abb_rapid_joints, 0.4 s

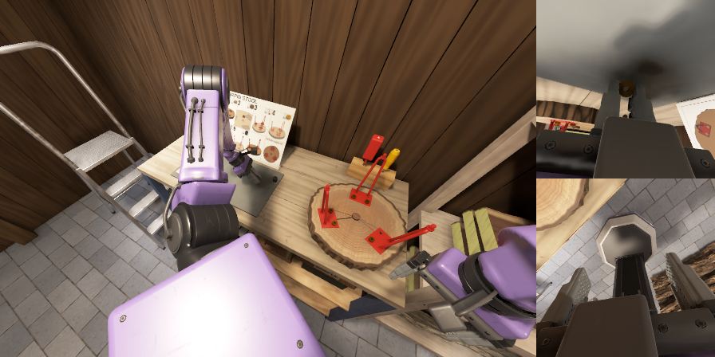R joints 139 27 65 119 104 87 -129, 356 -43 277, 0 0 -100, 0 -100 0, 94. L joints 143 48 -50 98 69 -59 45, 335 555 37, 44 -39 -81, 66 75 0, 17. Torso joints 792. Base. Head 58 49. Camera 91 67 665, 35 56 -75, 85 -53 0
T_ROB_R: MoveAbsJ [139.3,27.1,65.5,119.0,104.2,87.1,-129.2], vmax, fine, tool0;
T_ROB_R: g_MoveTo 94.0;
T_ROB_L: MoveAbsJ [143.3,48.0,-49.9,98.2,69.4,-59.3,45.3], vmax, fine, tool0;
T_ROB_L: g_MoveTo 16.9;
Set_torso [791.9];
Set_base [0.0,0.0,0.0];
Set_head [58.1,48.9];

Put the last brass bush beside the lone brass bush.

T_ROB_L: MoveAbsJ [126.4,17.3,-44.2,106.0,62.7,-40.0,61.8], vmax, fine, tool0;
T_ROB_L: g_MoveTo 13.0;
